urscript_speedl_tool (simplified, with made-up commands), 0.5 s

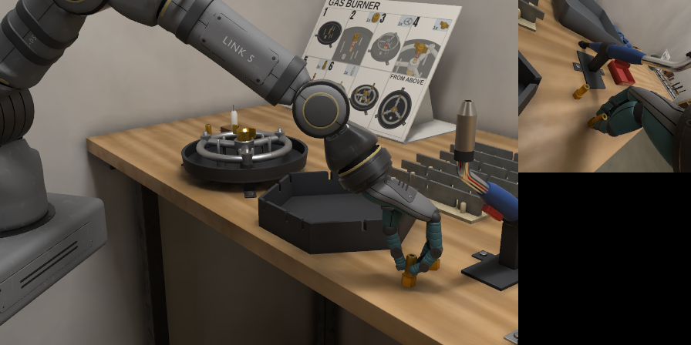R 171 373 734, 0 100 0, 95 0 -32, 5, tips 12 31 105, 18 51 106, 3 47 105. Base. Camera 1255, -1 33 94, 100 2 0

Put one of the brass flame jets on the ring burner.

speedl(in_tool([0.131, -0.091, -0.142, 0.00, 0.00, -0.73]), a=5)
rq_move(255)
set_thumb([0.002, 0.003, -0.002])
set_index([0.000, 0.000, 0.000])
set_middle([0.000, -0.002, -0.002])
set_base([0.000, 0.000, 0.000])
